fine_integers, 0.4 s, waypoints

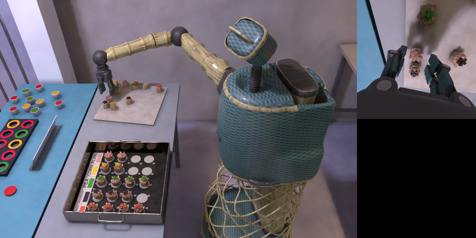R 727 -629 92, 1 0 -100, -85 53 -1, 55. Base. Camera 530 1080 1261, -10 -75 -65, -98 18 -5
72662,-62925,9154,-15232,27338,-66,5515,0,0,0

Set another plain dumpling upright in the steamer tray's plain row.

72557,-63014,4008,-13269,28322,-27,5516,-5,2,-2
